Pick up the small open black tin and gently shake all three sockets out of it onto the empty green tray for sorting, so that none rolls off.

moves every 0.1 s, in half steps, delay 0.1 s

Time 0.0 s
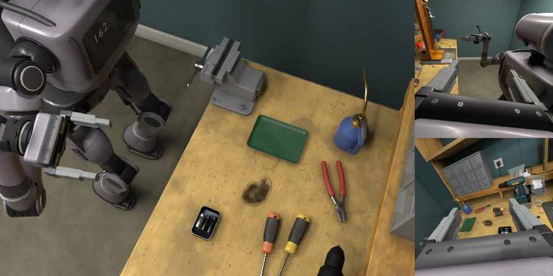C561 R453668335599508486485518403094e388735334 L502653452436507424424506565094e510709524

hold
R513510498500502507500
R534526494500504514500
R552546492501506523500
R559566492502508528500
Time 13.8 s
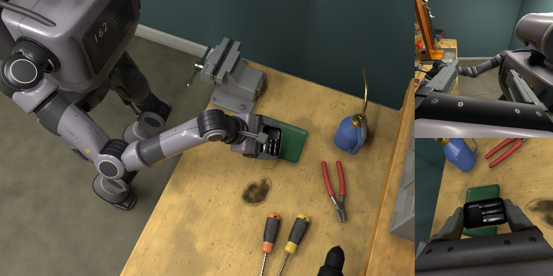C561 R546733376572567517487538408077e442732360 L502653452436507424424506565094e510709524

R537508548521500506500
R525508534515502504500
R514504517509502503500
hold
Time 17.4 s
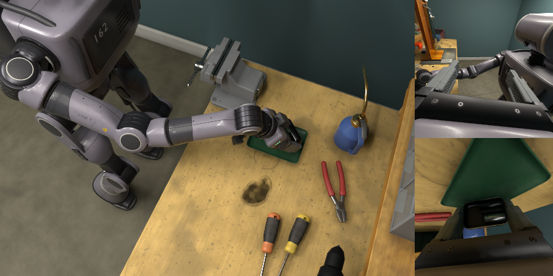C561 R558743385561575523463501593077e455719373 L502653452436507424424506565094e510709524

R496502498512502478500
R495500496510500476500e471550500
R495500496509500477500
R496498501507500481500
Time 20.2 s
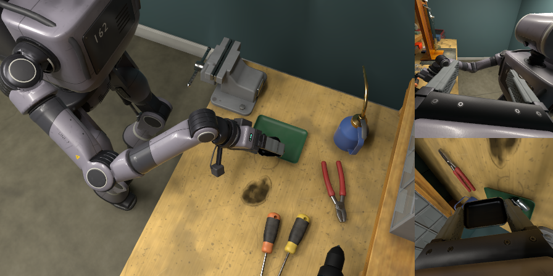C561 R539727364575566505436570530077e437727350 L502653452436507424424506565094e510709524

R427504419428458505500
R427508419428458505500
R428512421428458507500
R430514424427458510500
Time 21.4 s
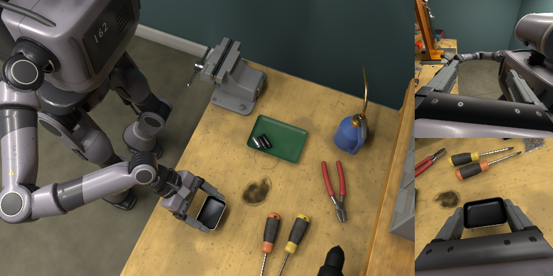C561 R504740326571564472459505409077e397716325 L502653452436507424424506565094e510709524

R498536497
R500526500
R500518500
R500512500500500500500
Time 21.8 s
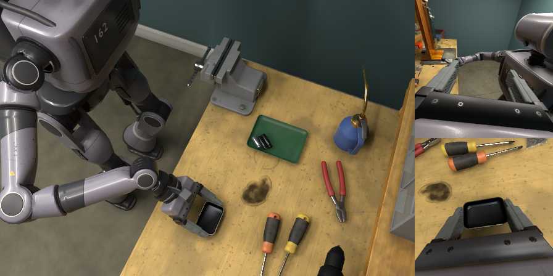C561 R504746325571564470461500408077e395717325 L502653452436507424424506565094e510709524

hold
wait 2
R500504500500500500517
hold
hold
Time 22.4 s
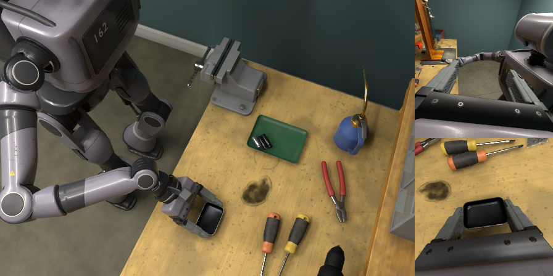C561 R504747325571564470461499408077e395718325 L502653453436507424424506565094e510709524

hold
hold
R500500500
R494490502
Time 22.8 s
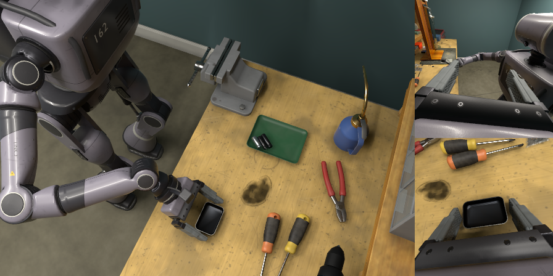C561 R504748325571564470461500408094e395718325 L502653452436507424424506565094e510709524

R481472508
R468448514
R456428520
R448418523e464452486
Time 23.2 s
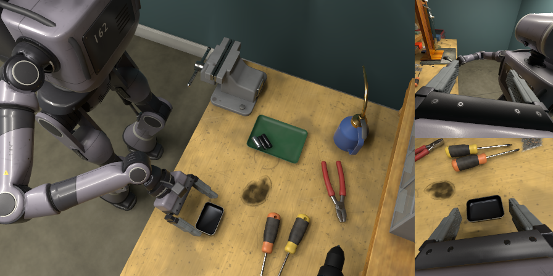C561 R499740327571564470461500408094e392715324 L502653452436507424424506565094e510709524

R445416522
R451428521
R463444517
R479466509
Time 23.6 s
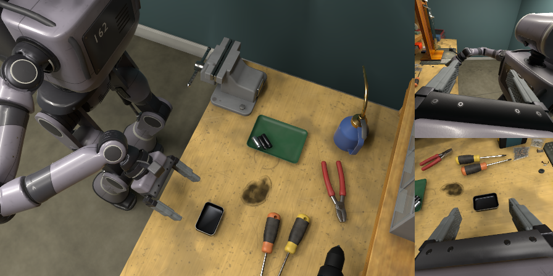C561 R489724332571564470461500408094e385706322 L502653452436507424424506565094e510709524

R492486503
hold
R500500500
hold
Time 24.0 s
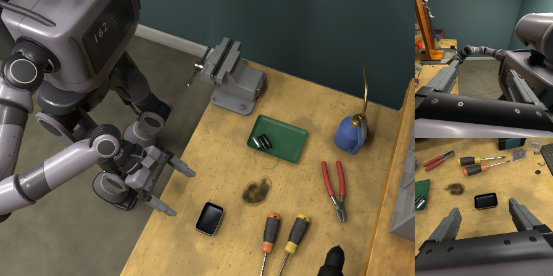C561 R487721332571564470461500408094e383704322 L502653452436507424424506565094e510709524

hold
hold
hold
hold
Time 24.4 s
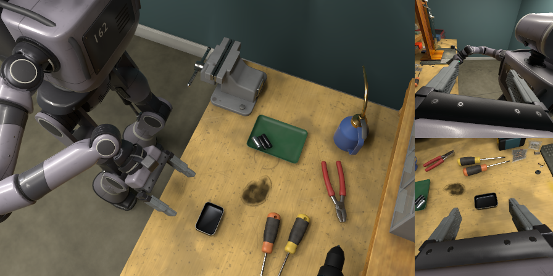C561 R487721332571564470461500408094e383704322 L502653452436507424424506565094e510709524

hold
hold
hold
hold
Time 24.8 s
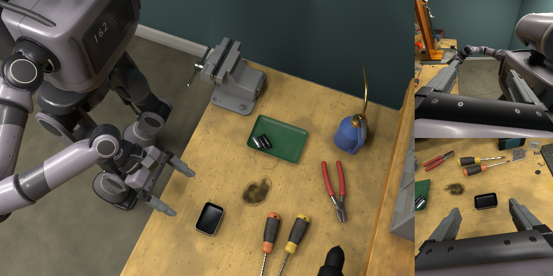C561 R487721332571564470461500408094e383704322 L502653452436507424424506565094e510709524

done
